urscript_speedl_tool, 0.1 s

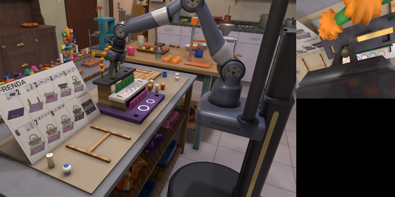R -171 384 1089, -24 96 11, 41 0 91, 21. Base. Camera 595, 2 44 90, 100 -4 0

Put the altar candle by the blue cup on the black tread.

speedl(in_tool([-0.006, 0.004, 0.016, 0.00, 0.00, 0.00]), a=5)
rq_move(219)
set_base([0.000, 0.000, 0.00])
